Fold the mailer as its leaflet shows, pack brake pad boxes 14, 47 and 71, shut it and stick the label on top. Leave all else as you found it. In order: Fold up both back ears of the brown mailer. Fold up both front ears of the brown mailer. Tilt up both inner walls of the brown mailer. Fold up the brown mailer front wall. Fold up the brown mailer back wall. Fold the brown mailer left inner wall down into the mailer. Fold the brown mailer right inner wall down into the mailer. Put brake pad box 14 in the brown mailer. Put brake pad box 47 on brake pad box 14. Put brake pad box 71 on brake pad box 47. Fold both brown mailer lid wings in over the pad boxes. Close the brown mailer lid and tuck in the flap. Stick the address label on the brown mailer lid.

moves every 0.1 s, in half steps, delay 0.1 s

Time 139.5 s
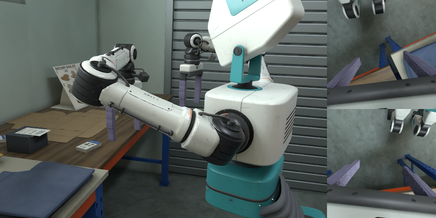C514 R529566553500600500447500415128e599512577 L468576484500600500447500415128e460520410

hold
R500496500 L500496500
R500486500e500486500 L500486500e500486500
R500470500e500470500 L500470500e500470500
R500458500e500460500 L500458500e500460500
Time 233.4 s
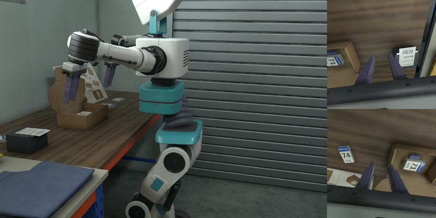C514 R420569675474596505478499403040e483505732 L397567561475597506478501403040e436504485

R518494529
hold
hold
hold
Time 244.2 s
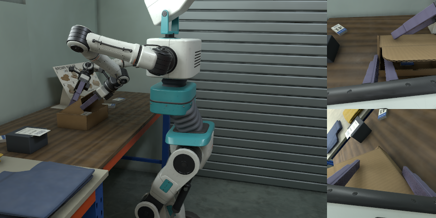C514 R379589628481567428454559566128e463532698 L402583602425563520518490598016e420498536

L503468437490508437500e560466352
L511466458494508432500e545506388
L518464473495510431500e524516438
L526464482495512431500
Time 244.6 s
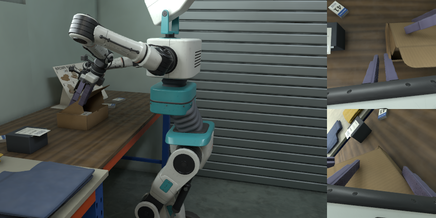C514 R379589628481567428454559567128e463532698 L404575590460590517518490598016e431491507

L538464493497512428500
L549466512498508423500
L554468531499504422500
L560470550499502422500
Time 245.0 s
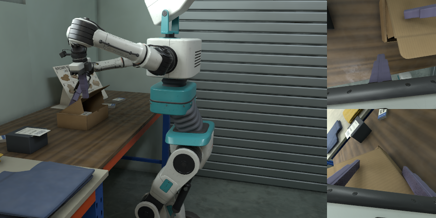C514 R379589628481567428454559567128e463532697 L411567588515598516518482597000e429494508

L560474570500498427500
L548482592499496439500
L533488603496496452500
L522492597497496465500
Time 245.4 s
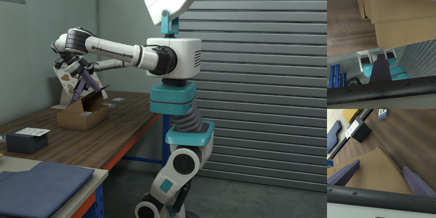C514 R379589628481567428454559567128e463532697 L423561603564576516505476597000e419503529

L513496572499496479500
R501500498 L503498535499498492500
hold
L500502500
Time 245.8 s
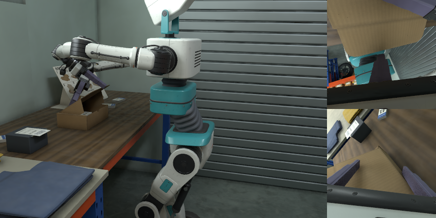C514 R379589629481567428454559567128e463532697 L426560619576563515500477597000e418510548

hold
L498508499
L497526498
L501542498500500503500
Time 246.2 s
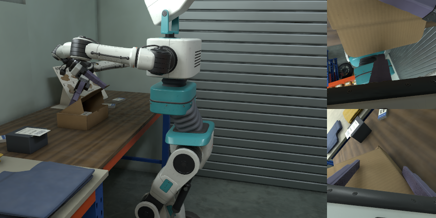C514 R379589628481567428454559567128e463532698 L426561619576563515499477597000e418510548

L508550499503500510500e500504480
L511552498507498518500e499490469
L501556498508498526500e499488464
L492558501506498532500e501492466
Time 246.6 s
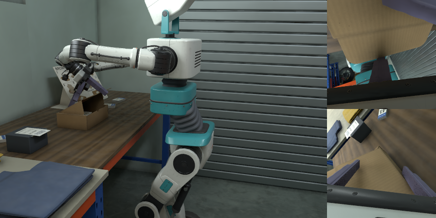C514 R379589629481567428454558567128e463532698 L429571619572567517501475597000e417511544

L480558503508498536500e502488471
L467554507511498538500
L453550509512498544500
L443540512513496545500
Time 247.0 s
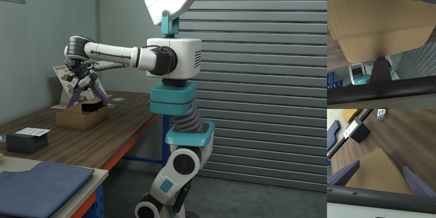C514 R378589630479567429453557567128e463532697 L429583618554581520508471595000e418509537

L448524508511498538500
L448506508511500536500
L451490508509500537500
L458484509509498534500
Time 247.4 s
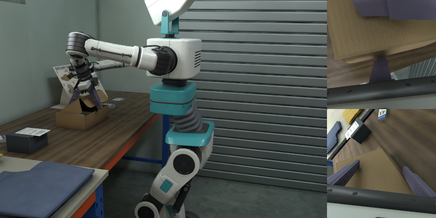C514 R379588629480566428454558567128e463532698 L419589620529592528517467593000e419505532

L466486509507498523500
R507514498 L472494507505498514500
R507522498 L482504504504498511500
R505526496 L492512501503500512500
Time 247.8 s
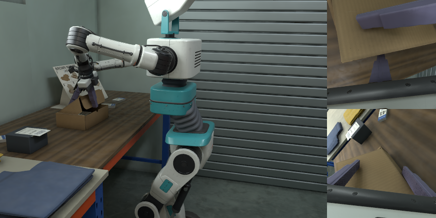C514 R379588629480566428454559566128e463532698 L412587621513594532522466591000e420500530

R505526496 L497514500503500512500
R504528498 L500514500505500514500
R504528498 L503510500504500515500
R504524498 L512500497504500515500
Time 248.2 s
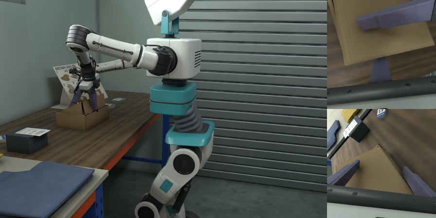C514 R379592629480566428454558567128e463534697 L412590621505594534526466590000e421499529

R504518498 L528484493503498512500
R505518496507498498500 L544466488503498510500
R505520496522498494500 L547446488502500507500e525448481
R506522499532500491500 L536436472501502506500
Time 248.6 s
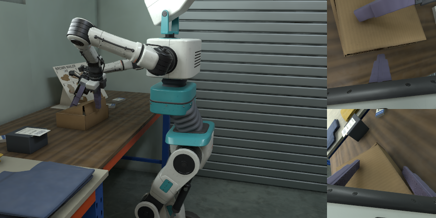C514 R379595629481567429454558567128e463535696 L418587620495593537528466590000e423492527

R504520508534500491500 L515440431500500503500
R505520514532500491500 L497452405
R502520511525500494500 L495464411
R501518508517500498500e489478482 L497476438
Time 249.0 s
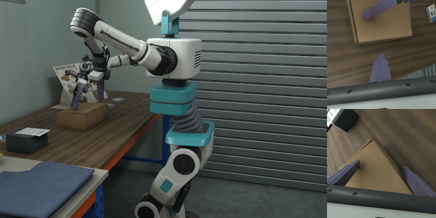C514 R380598629486582445457545578128e459528691 L422574607492592538529466589000e432486511

R500510507508500499500e494488491 L497490470
Le505498494
hold
R499508504504500501500 L500500500
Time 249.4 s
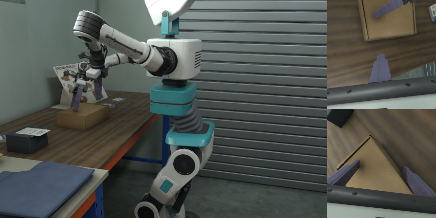C514 R380600630488586450458541581128e458526688 L422571598493592538529466589000e436488501

R499508504
hold
hold
hold
L496500502
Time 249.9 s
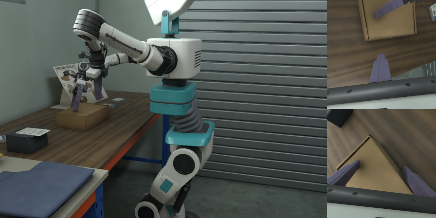C514 R380600630488586450458541581128e457525688 L422571598493592537529466589000e436487501

hold
hold
R490474513 L484498491492518511530
R483436522 L467494477482536524500
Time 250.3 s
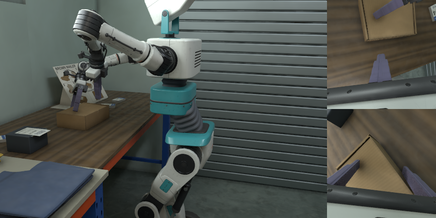C514 R380599630488586451458541581128e457525688 L421571598492593537531467589000e436487502

R489404532 L457490470477546530500
R506398542503496502500 L453488466472554534500
R533412553510472507500 L449488464469556537500e506480509
R558438559516446512500 L448488463471556538500e509482504
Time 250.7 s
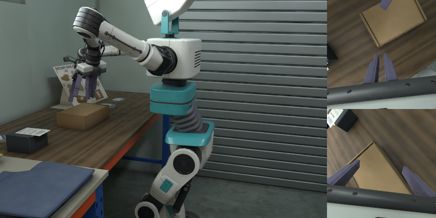C514 R380579638488587452454537580128e459516691 L411568591481595524567495574026e436485503

R568462556519434515500 L451488462472556537500
R571476552521428516460 L449490464471556535500
R572486550522426517460 L448490463469556537500e504518478
R571490549522426517460 L449488464469558537500e505530466
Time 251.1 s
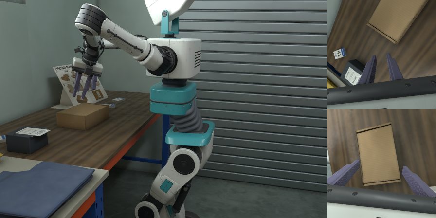C514 R395571651498593463416519551128e465508701 L400566583462591515588530536030e438483503

R569494548522426517500 L449488464472556537500e510538460
R569494548524426515460 L451488465473554535500e515538456
R569494548524426515460 L461492473477544527500e513538462
R569494545522426517460 L473496479481532521500e511534468
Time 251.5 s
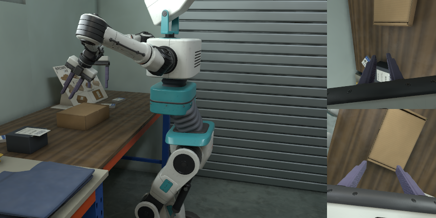C514 R410569661501598481400501498088e474503710 L389563575445582516582557490030e440491494

R569496545522428517460 L486496489490516513500
R569496548524428515500
R569496548524426515500 L500500500500500500500
R569494545522426517500e576498542
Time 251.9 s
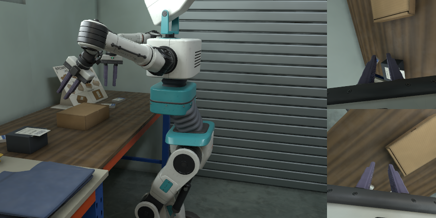C514 R426568672493600497417493444040e487501720 L386563573441579517575562478030e442495489

R569494545522428517500e586504543 L500500500
R567496544522430514500e589510538
R555496537517442511500
R539498525512460507500
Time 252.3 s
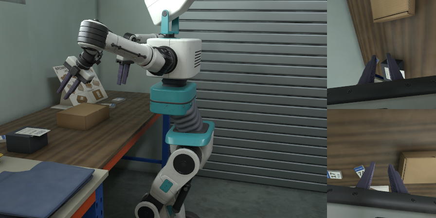C514 R440567682479597506459497409040e506502729 L386563573441579517576561478030e442495489

R519500512508480503500
R505500504
hold
hold
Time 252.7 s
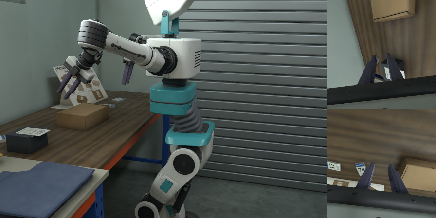C514 R444567684475597507472500404040e514505732 L386563573441579517576561478030e442495489

R500500500500500500500
hold
L502500501
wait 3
B498500505
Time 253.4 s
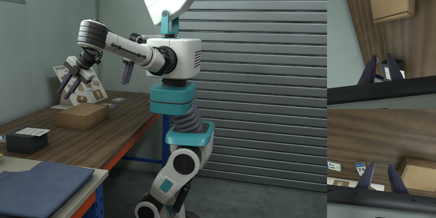C514 R444567684475597507472500404040e514505732 L387563573441579517576561478030e442495490

B492500519
R500500497 L501500498 B483499537
L504498495 B476499550
L504498495 B474499556
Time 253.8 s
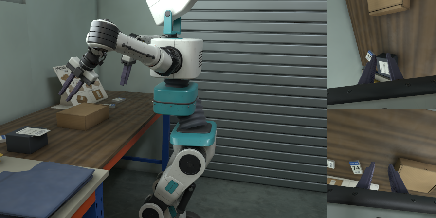C514 R442567676475597505479500402040e509505730 L393563562440579512577561484030e452495484

B476499553
B481499542
B489500524
L498500503
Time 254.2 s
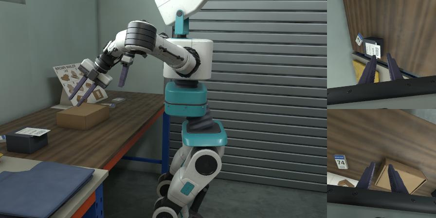C514 R441567661474597502494500400040e499505724 L410563540438579504579562495030e481496472

R499502502
L498502503
hold
R500498500
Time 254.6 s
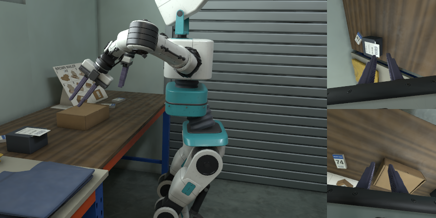C514 R441567661474597502494500400040e498505724 L410563541439579503579561496030e483495471

hold
hold
hold
L480528490501506506500
L456558479503514512500e511558476
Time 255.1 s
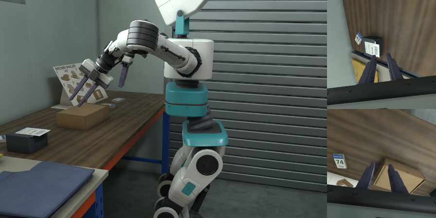C514 R441567661474597502494500400040e498505724 L410563540439579503579561496030e483495471

L440578470504518518500e516582469
L438584466503520520500e521578473
L450572470502518517500
L463552479502512511500
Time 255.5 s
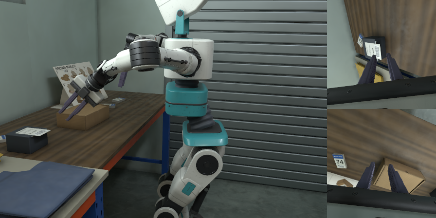C514 R441567661474597502494500400040e498505724 L398578535431571513570570487030e485510466

L481526488500506507500
L495510496500502503500
hold
hold
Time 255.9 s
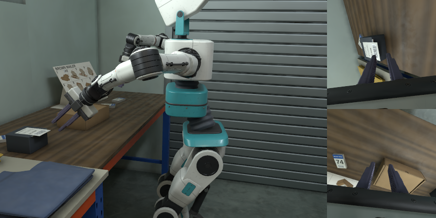C514 R441567661474597502494500400040e498505724 L393585532428567518565574484030e486514465

L465524506
L434546515
L425540519
L432520516
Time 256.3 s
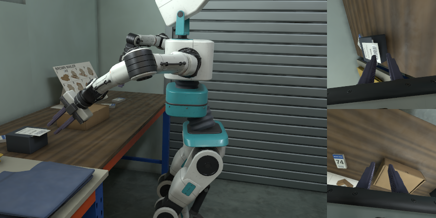C514 R441567661474597502494500400040e498505724 L386591533428567518565574484030e479515469

L456504512
L478496506500500500470
L489486502
L494478501
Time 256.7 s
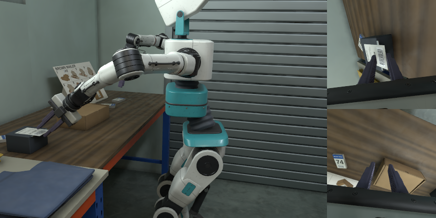C514 R441567661474597502494500400040e498505724 L376593536428567518565574484031e472516475

L497484500
L502498501500500500500
hold
hold
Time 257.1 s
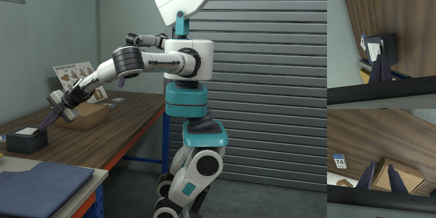C514 R441567661474597502494500400040e498505724 L375590536428567518565574484000e472514475

hold
hold
L497482500
L492464501
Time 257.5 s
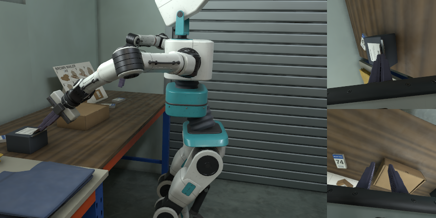C514 R441567661474597502494500400040e498505724 L375590536428567518565574484000e472515475

L485446504
L481436505
L488426503e502462504
L497424500e511458498
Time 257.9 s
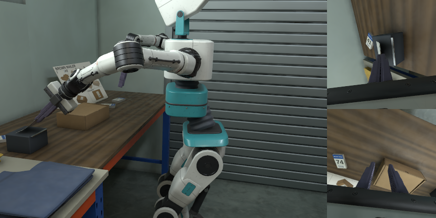C514 R441567661474597502494500400040e498505724 L372579537428567518565574484000e472509476

L508430496
L515446496
L510468497
L503490500
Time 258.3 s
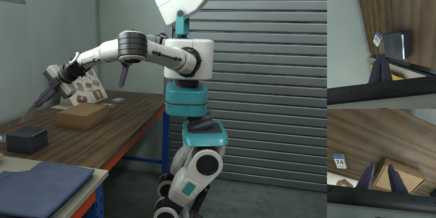C514 R441567661474597502494500400040e498505724 L373564536428567518565574484000e475502474

hold
hold
R482504504494522495488 L507502533
R462510507487546490500 L518504569500502503500
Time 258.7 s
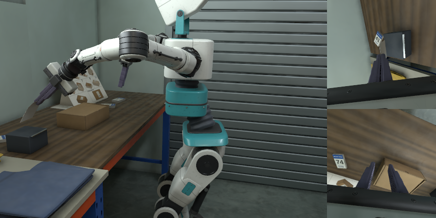C514 R441567661474597502494500400040e498505724 L374563536428567518565574484000e476502474

R448516508481562488500 L521506594
R443516509480570487500 L525506607502502501500e451488551
R440516510478574486500 L528504612502502501500e448486561
R440518510480574487500 L528506612500504503500e448492568
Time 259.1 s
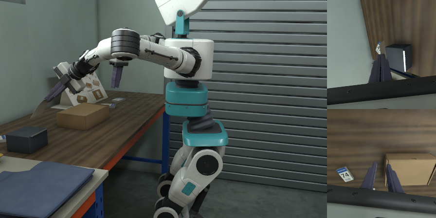C514 R430569663483599499451491413028e491505720 L378564555427566519564575484000e467501482

R440516510480574487500 L526506611
R438516508478574489500e472502481 L526504611500504503500
R437516510478574489500 L528506612
R439516511480574487500 L528504612502502501500
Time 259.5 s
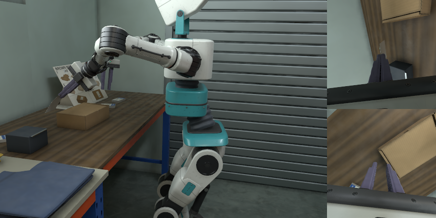C514 R417573665491599490411487456028e484506716 L384565580427565521562576482000e456499498

R440516510478574486500 L528506609502502501500e467502593
R443516509478570489500 L528506609500504503500e473502598
R453512509484558491500 L528506612500504503500e479506600
R465508506489542494500 L528504612e485512602
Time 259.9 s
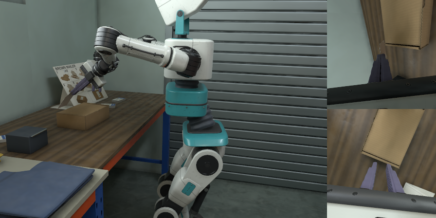C514 R403577667493597477401496512028e478509711 L390566605426564522561577481000e448500519

R480504503494522498500 L526504611502504504500e494512601
L527504606
L523504585
L514502561502502501500
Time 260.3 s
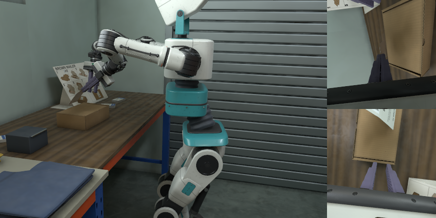C514 R399578668491596474405500532028e476510710 L397567630425562524559579481000e447503542

L507502530
L503500510
hold
hold
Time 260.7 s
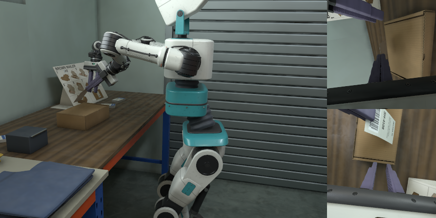C514 R399578668491596474405500532028e476510710 L399568638425561525558579481000e448504550

R497500498 L503524500502500504500
R492500491 L506544499502500507500
R490502477500498500500 L506542499502500507500
R489502464 L504528498
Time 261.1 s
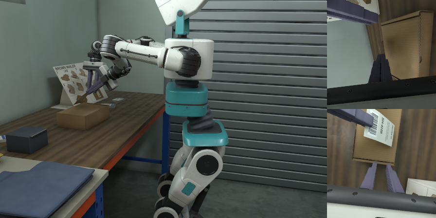C514 R397578667491596474405500532028e475510709 L399574638423559525556581482000e447507550

R485504451 L511524496500500503500
R483508439 L518524493
R484514432 L518528493
R485520431 L518532493
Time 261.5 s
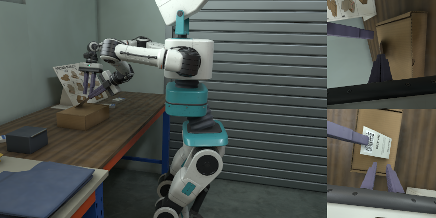C514 R394579655491596474405500531028e470510703 L402579637422557526554582482000e447511551

R487528438 L516534495
R489534449 L511534496
R494542465 L507532498
R499544479 L506526499500500500515
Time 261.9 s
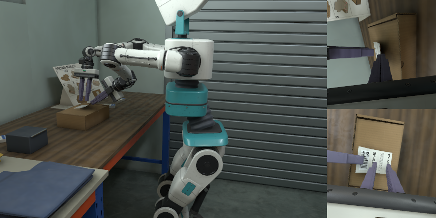C514 R392586642491596474405500531028e464513695 L405587636422557526554582482000e447515552

R500540490 L503516500
R500530497e498506496
R499518502 Le500492500
Re502502501
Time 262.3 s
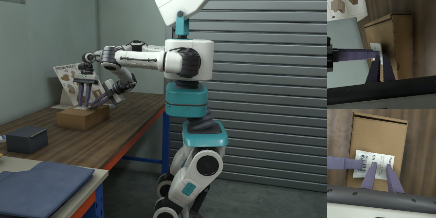C514 R391593640491596474405500531028e462516694 L405590636422557526554582482015e447518552

hold
hold
L498498499
hold
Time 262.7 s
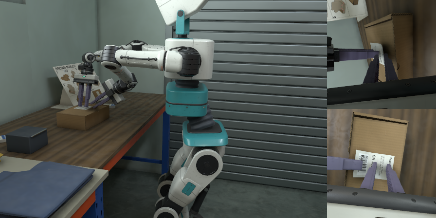C514 R391593640491596473405500531028e462516693 L406589636422557526554582482015e447517552

hold
hold
hold
hold
L496502502
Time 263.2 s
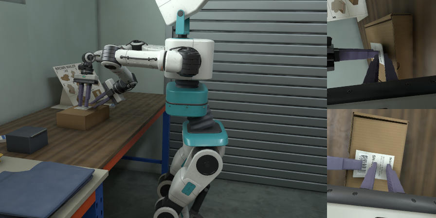C514 R391593640491596474405500531028e462516693 L406589636422557526554582482015e447517552

hold
hold
hold
L512492497
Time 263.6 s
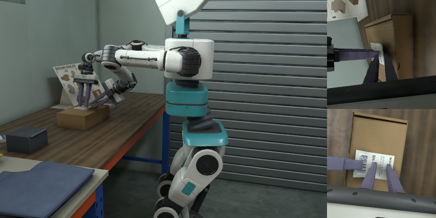C514 R391593640491596474405500531028e462516693 L406589636422557526554582482015e447517552

L526482492500500497500
L534474488497500490500
L535470481493500482515
L518464456493500477500
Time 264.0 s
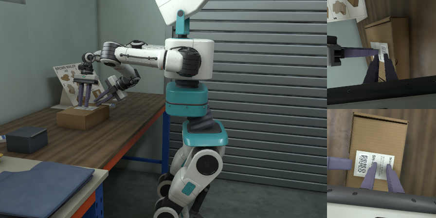C514 R391593640491596473405500531028e462516693 L412585634425561525558579481015e447514551

R502510501 L502462428491498476500
R502494501 L493464407493496480500
R506480499 L493468394495494484500e507458398
R533476490 L494472385497492488500e515462394
